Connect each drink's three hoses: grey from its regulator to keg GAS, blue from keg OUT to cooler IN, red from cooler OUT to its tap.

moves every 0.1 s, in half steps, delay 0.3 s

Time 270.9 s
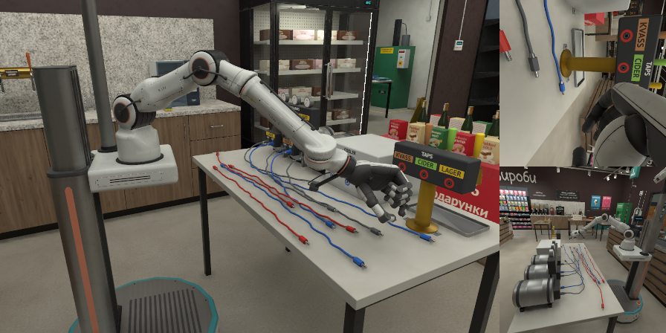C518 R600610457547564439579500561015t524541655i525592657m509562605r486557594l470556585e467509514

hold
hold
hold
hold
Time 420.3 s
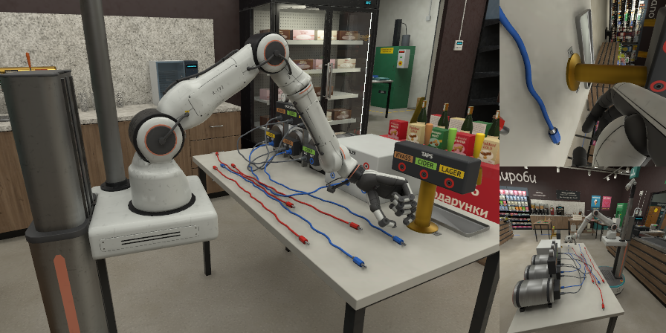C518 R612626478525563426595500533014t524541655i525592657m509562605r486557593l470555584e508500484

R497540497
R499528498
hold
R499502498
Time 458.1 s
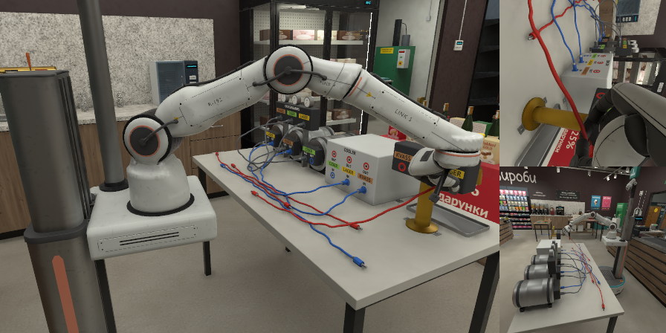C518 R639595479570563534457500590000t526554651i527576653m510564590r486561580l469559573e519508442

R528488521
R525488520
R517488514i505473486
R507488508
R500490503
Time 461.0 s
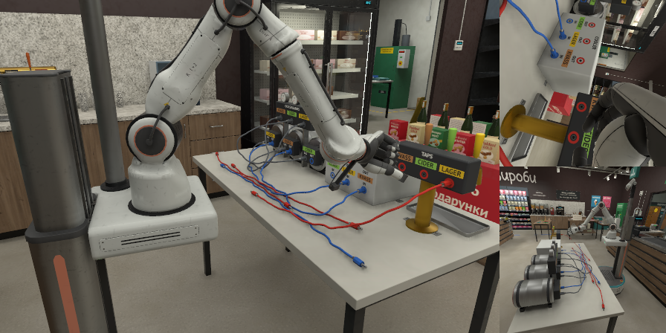C518 R609588490589545492513492599014t524541654i524593656m509562605r486557593l470556585e489472458

R461542525502534509500
R463544524502534511500
R466544524502534514500
R465546527502534514500
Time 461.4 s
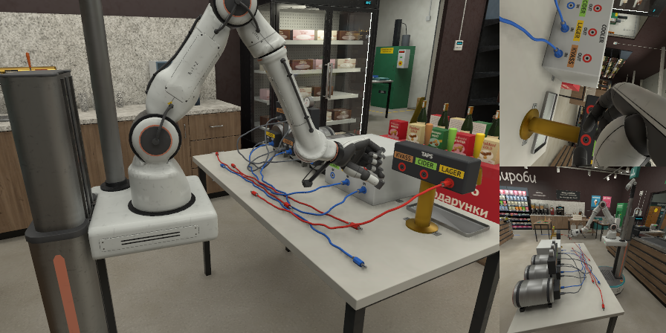C518 R600596494582550472536492593014t524541654i524593656m509562605r486557593l470556585e488472466

R467546526502534511500
R470552523502534511500
R474562519502532511500
R483566514501526507500
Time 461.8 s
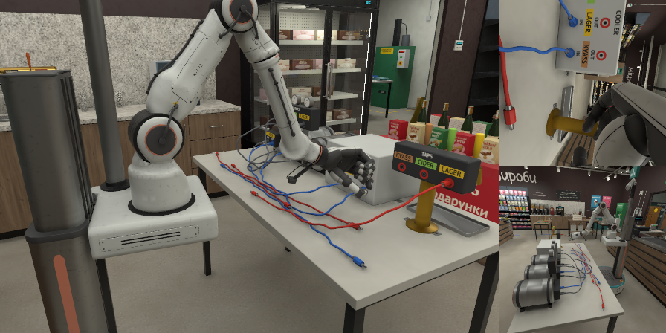C518 R591608499565558452562496579014t524541654i524593656m509562605r486557593l470556585e488477480

R492558507501518502500
R498538501
R500514500500502500500
hold
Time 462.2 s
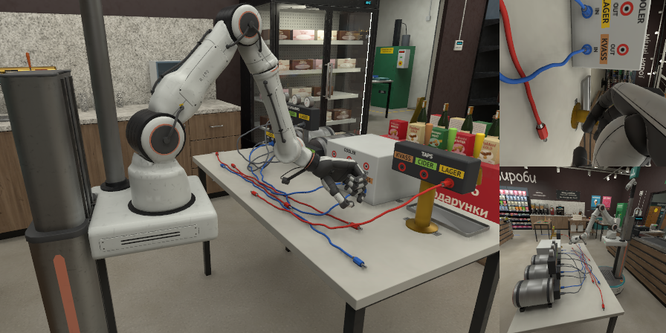C518 R585620502550563440576500565014t524541654i524593656m509562605r486557593l470556585e491484489

hold
R500498497
R500510497t500498500i500501500
R500528497503502500500
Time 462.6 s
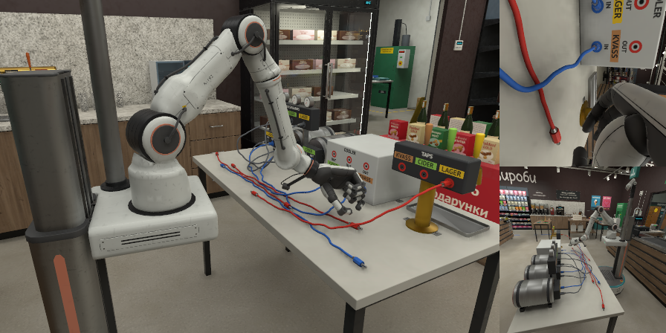C518 R585625502548563438579501562014t524541654i524593656m509562605r486557593l470556585e493488492

R502544499
R503552497
R500548497
R499536498
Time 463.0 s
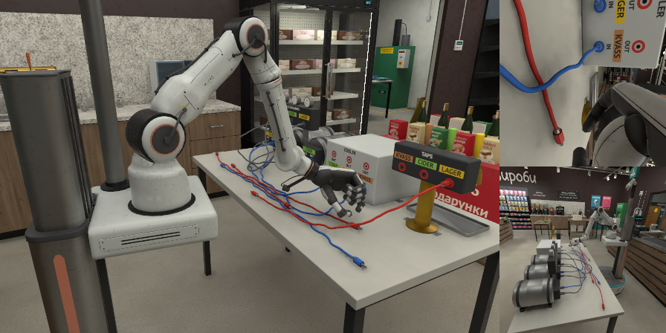C518 R585630502547564439579500561017t524540654i524594657m509562605r486557593l470556585e496492494

R499520498
hold
Rt501500501
hold
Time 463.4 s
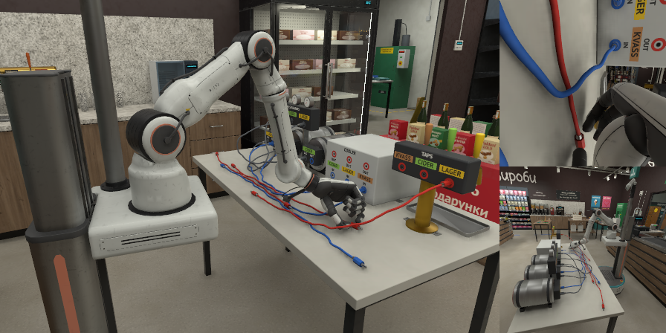C518 R586639502547563439579500561017t524539654i524594656m509562605r486557593l470556585e500498496

Rt501506501i500495500
Rt501505500
hold
Ri501495500
Rt501502500
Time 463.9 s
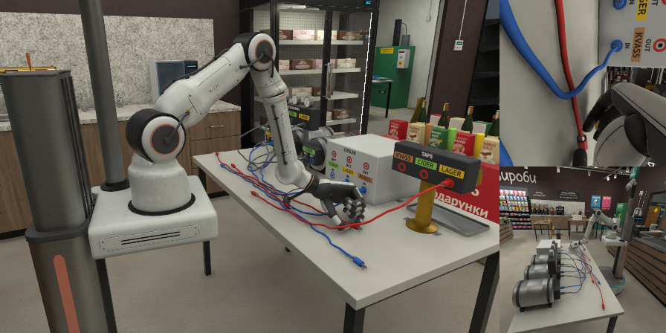C518 R586639502547563439579500561014t523542655i524592657m509562605r486557593l470556585e500498496

Ri501495500
Rt501503501i501495500
Rt501503500i501495500
Rt501504500i501494500
Ri500494500
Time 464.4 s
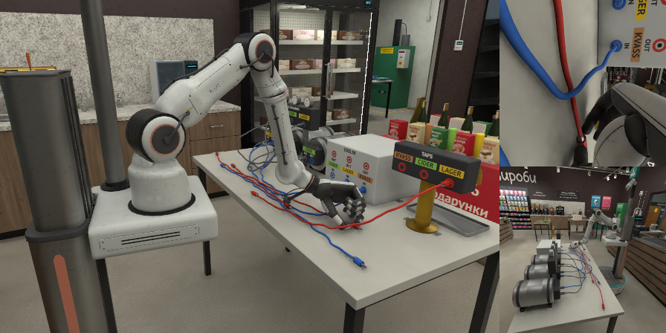C518 R586639503548563439579499561008t524545654i525587657m509562605r486557593l470556585e500498496

Rt500503500i500494500
Rt501504498i501495497m500500499l500500499
Rt502515492i503485490m500500496r500501497l500500497
Rt504525485i506475483m500500495r500500496l501500496
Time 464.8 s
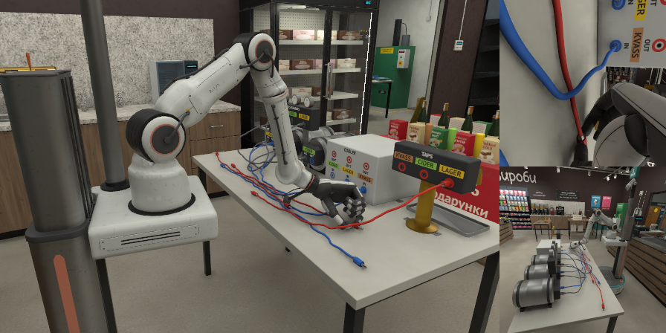C518 R586639503548563439579499561003t524548655i525583657m509562605r486557593l470556585e500498496

Rt504527485i506474483m500500495r500500496l501501496
Rt504528485i506472483m500500495r500500496l501501496
Rm500500496r500500496l501501497
Ri506472482m500500496r500501496l501501497
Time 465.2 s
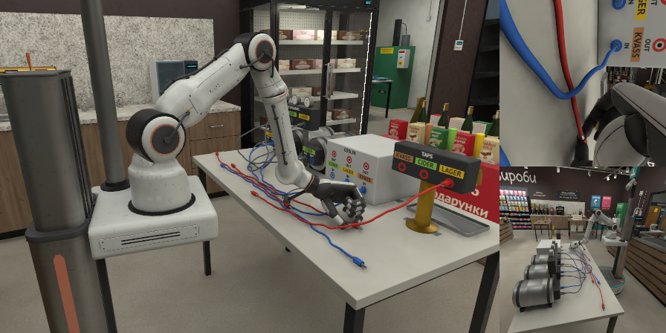C518 R586639502547563439579499561001t524550654i526582656m509562601r486557590l470556581e500498496

Rm500500496r500501496l500501497
R496490495498498501500
R495466494498492501500m500500496r499501496l500501497
R500438497500482500500t504527485i506474483m500501496r499501496l500501497
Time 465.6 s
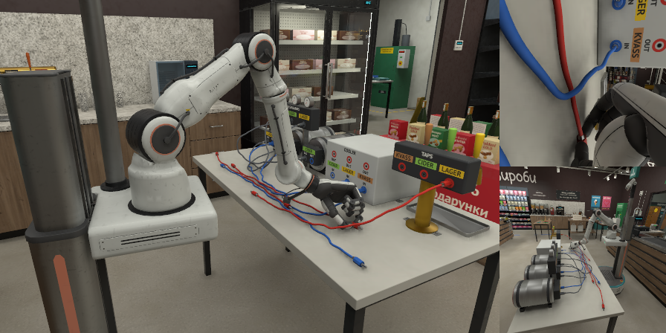C518 R586639503548563439579499561001t524550654i526582657m509562596r486558586l470557577e500498496

R507424499502472499500t503523488i504477486m500501496l500501497
R513428500502466499500t503524487i505476485m500502497r500502498l500501498
R518440500501464502500t504527485i506473482
R521446503501462502500t504528484i505472481m500501500
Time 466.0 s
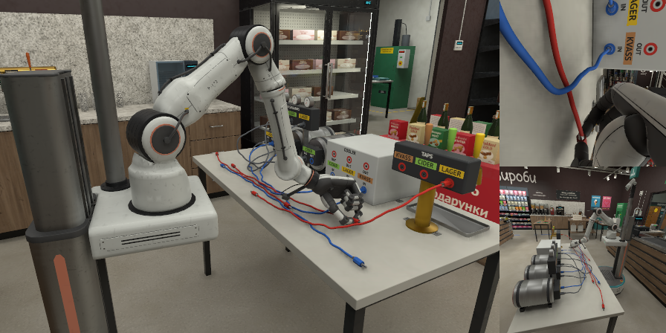C518 R586630503553563444573500569001t524550654i526582657m509563590r486559581l469559573e496489490

R521450503500462500500r499501499
R520450501500464500500
R521450500503464500500
R523450502503464500500
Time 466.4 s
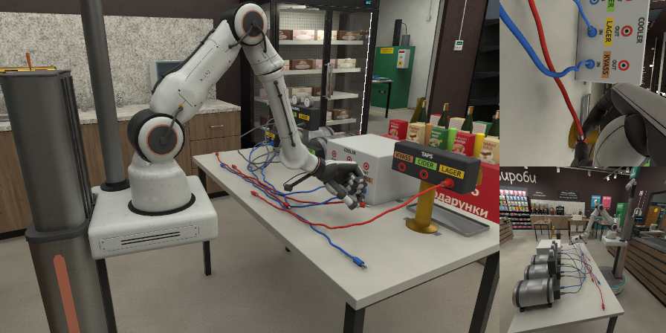C518 R591618505567563460551500586002t524550654i526582657m509564589r486560580l469560572e493480478

R523452502501464502500
R523452502501466502500
R521452500501466502500
R521454503503464500500
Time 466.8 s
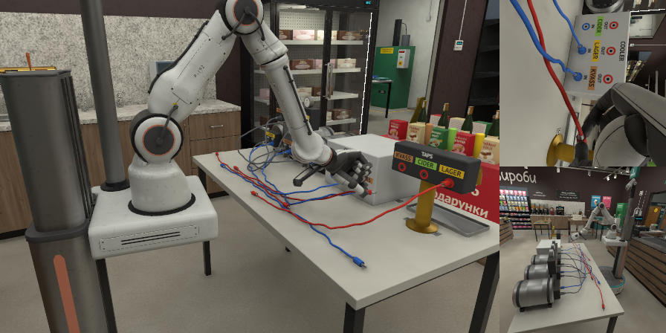C518 R596608507575562479527500596002t524550654i526582657m509564589r485561579l469560572e490475469

R524452503502462499500
R525450502500462500500
R525448502501462502500
R525450502501462502500
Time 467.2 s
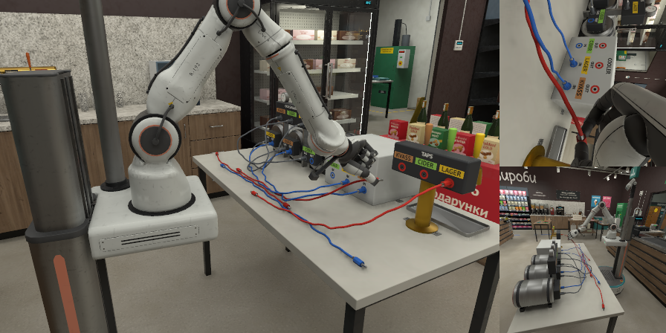C518 R601598509578562500501500600002t524550654i526582657m509564589r485561579l469560572e490473462

R530454504500464500500
R534460505500466500500
R538480510500472500500
R537500513500482500500
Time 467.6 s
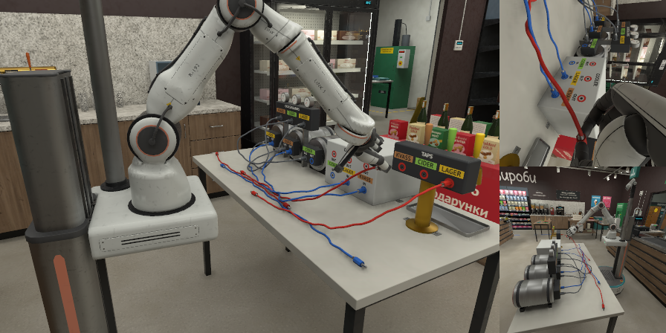C518 R607587511576562521473500596002t524550654i526582657m509564589r485561579l469560572e494476458

R525504510500492500500
R508498503
hold
hold
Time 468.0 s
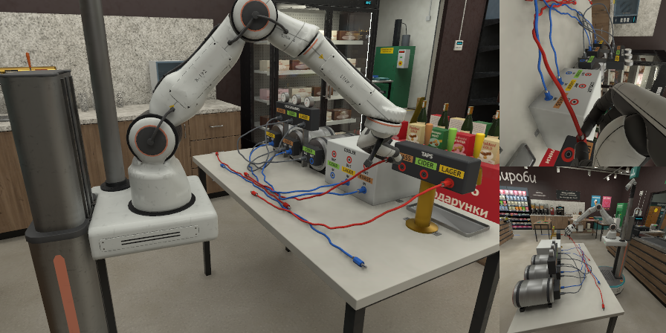C518 R614585514571562534456500590002t524550654i526582657m509564589r485561579l469560572e501482457

hold
hold
R499498498
hold
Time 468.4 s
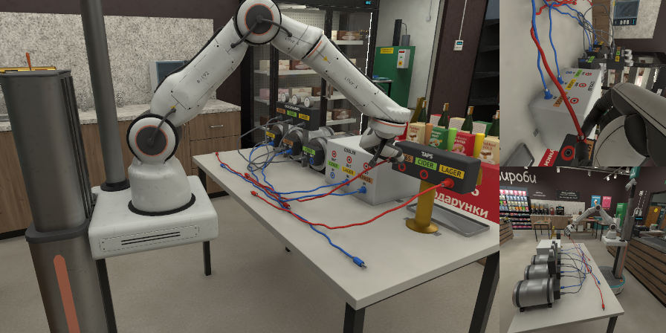C518 R615585514571562534456500590002t524550654i526582657m509564589r485561579l469560572e501482457

hold
R504518499500498503500
R511538504498496504500
R519542507498498504500
R522528510500500503500
R514512507
hold
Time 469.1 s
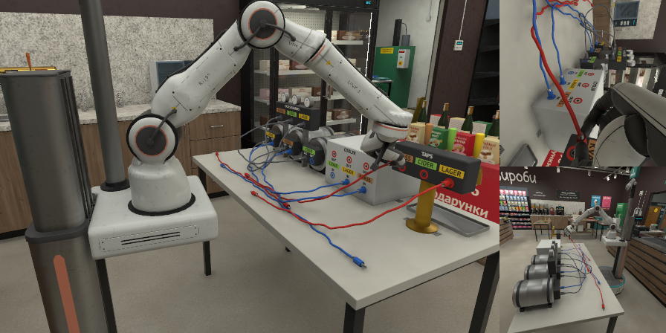C518 R617590515569564535455500589002t524550654i526582657m509564589r485561579l469560572e506487458

Rt504527485i505473482
Rt503523488i504477485m500500498r500502498l500500499
Rt503519491i504481488m500501497r500502497l500501498
R501498502t502514494i502484491
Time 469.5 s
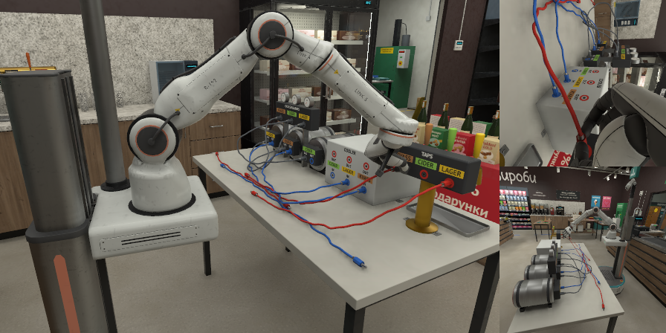C518 R619593516568564535455500589002t524550654i526582657m509564589r485561579l469560572e508490458

R504498505t502512494i503486492r500500499
R504498505m500499501r500500501l501499501
R504498505
R505496503
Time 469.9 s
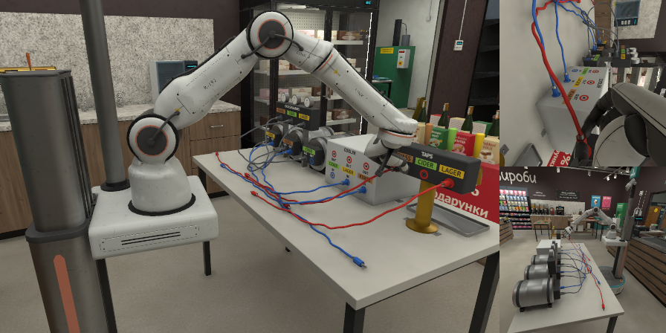C518 R620593517568564534455500589002t525550654i526582657m509565586r486562577l468561570e508490459

R504496502m500500502r500500501l501500501
hold
Rt501516493i503484491
Rt502519491i504481489
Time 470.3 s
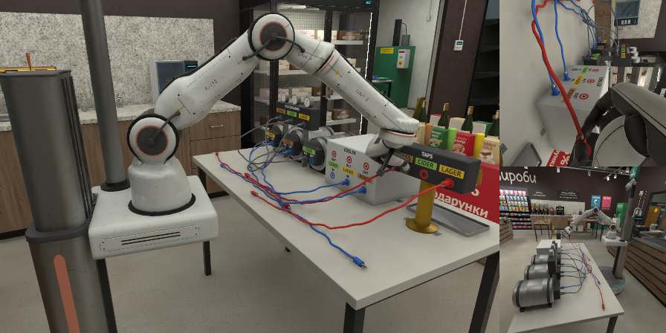C518 R621593518568564534455500589002t525549654i526581657m509564587r486562578l468560571e509491459

Rt502522489i504479487
Rt502525487i505476484
Rt504528484i506472481
R500500500t503525487i503474483
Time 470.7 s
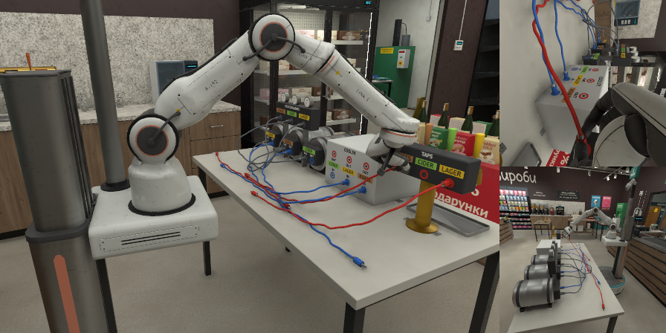C518 R621593518568564534455500589002t525549654i526581657m509564589r486562579l469560572e509491459

R504498502t504528485i505472481
R510498505t504528484
R515498508
R519498507
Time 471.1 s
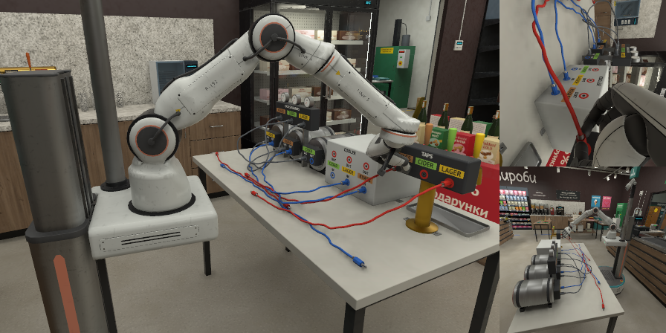C518 R622593518568564534455500589002t525550654i527582657m509564589r486562579l469560572e509491459

R518498508
R515498505
R508498503t501522489i504478487
R506498500t500508497i501492496
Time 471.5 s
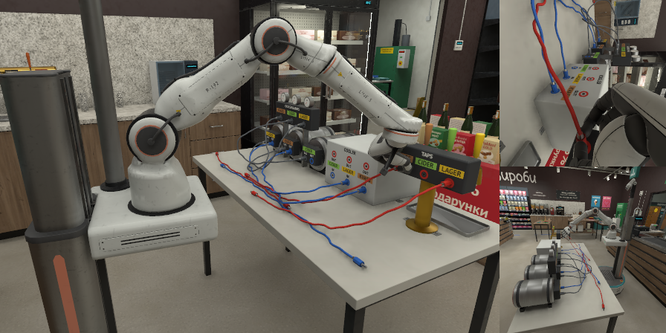C518 R624593519568564535455500589002t527550654i526581656m509564589r486562579l469560572e511493460

Rt500499500i500501500
hold
Rt500497500i500502500
Rt500497500i500502500
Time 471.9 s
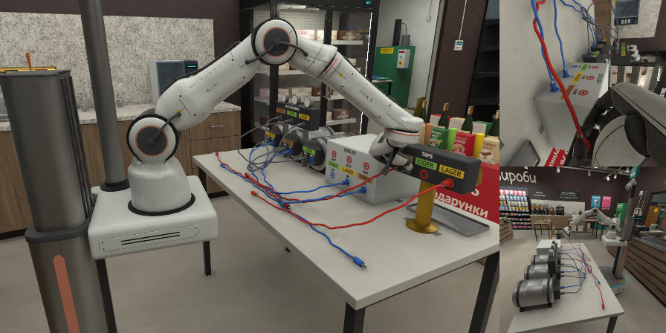C518 R624593519568564535455500589002t527549654i526582656m509564589r486562579l469560572e511494460

Rt500495500i500504500
Rt500498500i499503500
Ri499503500m500499502r500499501l500499501
Rt499501500m500499507r500497506l501498505
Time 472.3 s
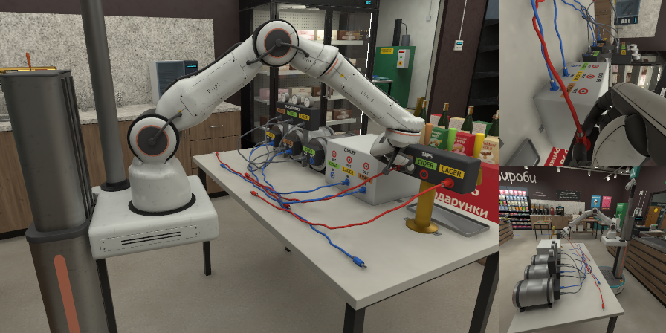C518 R625593520568564534455500589008t527546654i526585656m509564589r486562579l469560572e511494460

R494498500t498500500m500497511r500498505l502496506
R484502493m500498511r500497509l501499506
R470504486500502497500t498503500i500497500m500499510r500498510l501498509
R463506482t499505500i500495500
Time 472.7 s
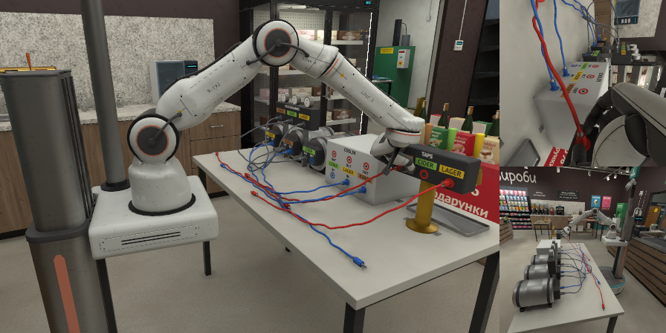C518 R625593519568564534455500589009t526545654i525588656m509563596r486559584l469557576e511494460

R464506483502502499500
R478506490t500503501i501495500
Rt500502501i501495500
Rt500502500i501495500
